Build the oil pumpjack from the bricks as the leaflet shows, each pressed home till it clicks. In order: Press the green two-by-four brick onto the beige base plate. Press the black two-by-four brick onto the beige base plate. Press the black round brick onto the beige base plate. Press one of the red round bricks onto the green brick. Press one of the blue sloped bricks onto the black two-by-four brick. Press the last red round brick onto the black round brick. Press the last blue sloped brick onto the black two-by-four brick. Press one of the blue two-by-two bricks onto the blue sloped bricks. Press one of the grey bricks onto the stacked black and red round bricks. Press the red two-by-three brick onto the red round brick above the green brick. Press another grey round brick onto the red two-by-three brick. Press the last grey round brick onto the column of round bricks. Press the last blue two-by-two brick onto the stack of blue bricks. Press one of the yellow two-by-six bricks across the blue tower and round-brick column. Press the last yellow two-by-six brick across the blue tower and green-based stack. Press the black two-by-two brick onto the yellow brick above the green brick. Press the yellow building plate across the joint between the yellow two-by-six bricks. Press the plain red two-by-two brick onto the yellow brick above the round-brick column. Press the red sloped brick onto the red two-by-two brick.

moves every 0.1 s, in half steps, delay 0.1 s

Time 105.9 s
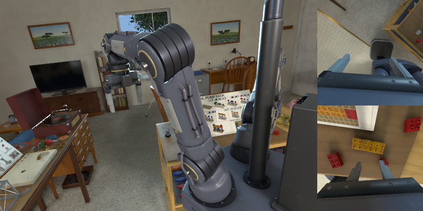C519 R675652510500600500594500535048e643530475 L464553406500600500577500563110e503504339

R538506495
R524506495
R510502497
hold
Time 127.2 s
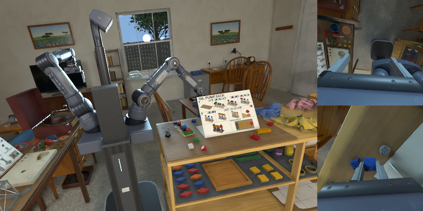C519 R569649582500600500579500438030e520533569 L328553586500600500598500521110e333504509

R421484478500438500500
R425484471497438501500
R428484463497438501500
R432488456500442500500
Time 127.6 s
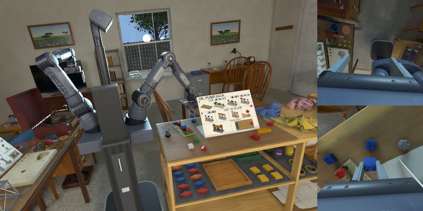C519 R552646577500600499598500480030e513522563 L328553586500600500598500521110e333504509

R434492450500442500500
R437496445500446500500
R442502444499454502500
R448508451499466502500
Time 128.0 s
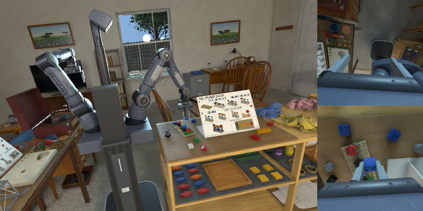C519 R539644566500600500598500521030e507516555 L328553586500600500598500521110e333504509

R460510460500478500500
R473510473500490500500
R484508485
R492506493
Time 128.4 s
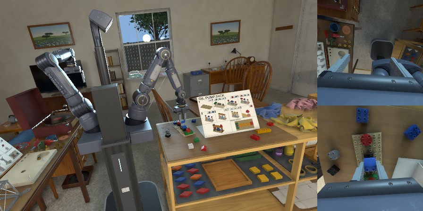C519 R531647559500600500594500534030e506514551 L328553586500600500598500521110e333504509

hold
R499500497500500500500
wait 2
R500504500
R499510502500498500500
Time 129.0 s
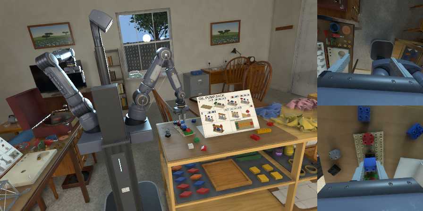C519 R531647558500600500594500534030e507514551 L328553586500600500598500521110e333504509

R499518502
R498524499
R499520497
R501512496
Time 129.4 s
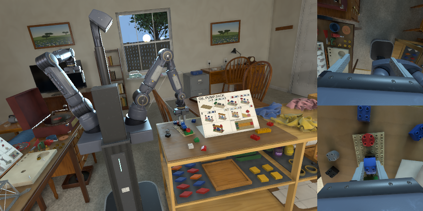C519 R531651559500600500594500535030e510517553 L328553586500600500598500521110e333504509

R501506496
R501504498
R499504497
R499508497
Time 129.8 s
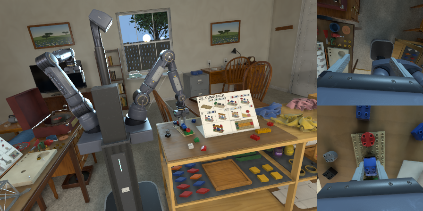C519 R531653558500600500594500535030e512519553 L328553586500600500598500521110e333504509

R498510499
R500512500
R500518500
R500522500
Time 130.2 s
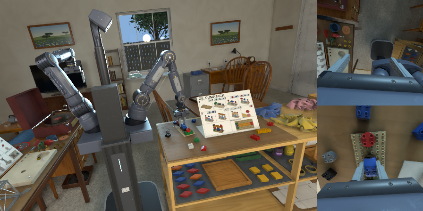C519 R531654558500600500594500535030e513520553 L328553586500600500598500521110e333504509

R500524500
hold
hold
R500512500
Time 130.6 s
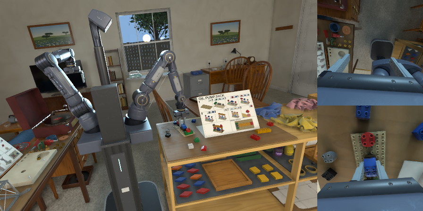C519 R531654558501600500594500535030e513520553 L328553586500600500598500521110e333504509

R500502500
R499500502
hold
hold
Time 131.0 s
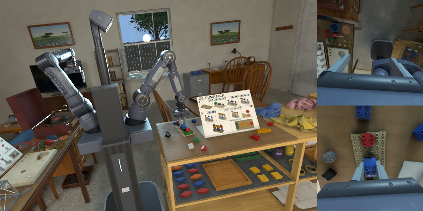C519 R531654558500600500594500535030e513520553 L328553586500600500598500521110e333504509

R499500497
hold
R499500496
R501498496
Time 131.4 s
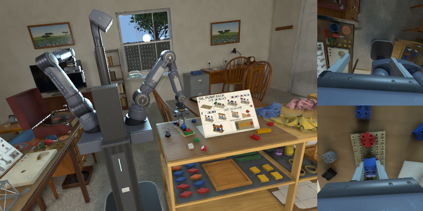C519 R531654558500600500594500535030e513520553 L328552586500600500598500521110e333504509

R503498499
hold
R501500504
R499500504
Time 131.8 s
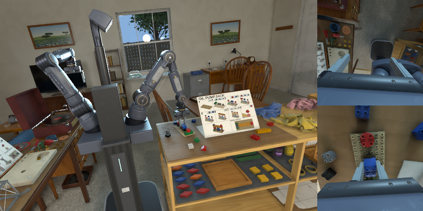C519 R531654558500600500594500535030e513520553 L328552586500600500598500521110e333504509

R495500503
R494500498
R495500494
R498500493
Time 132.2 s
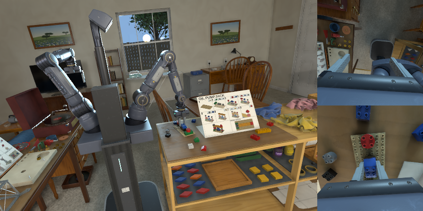C519 R531654558500600500594500535030e513520553 L328553586500600500598500521110e333504509

R502502494
R503502499
R502504501
R501506503
R501512503
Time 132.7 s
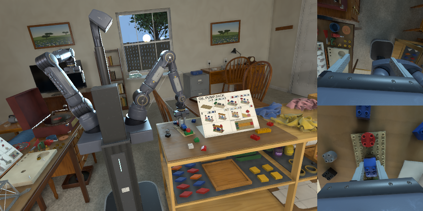C519 R531654558500600500594500535030e513520553 L328553586500600500598500521110e333504509

R501518503
R501524503
hold
hold
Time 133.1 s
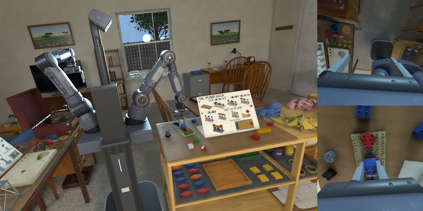C519 R531654558500600500594500535030e514520553 L328553586500600500598500521110e333504509

hold
R501512503
R499502502
R499500504
R499500504
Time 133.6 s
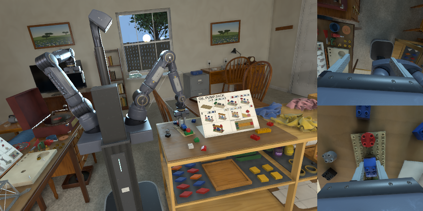C519 R531654558500600500594500535030e513520553 L328553586500600500598500521110e333504509

R497500501
R497500497
R497500495
R502500494
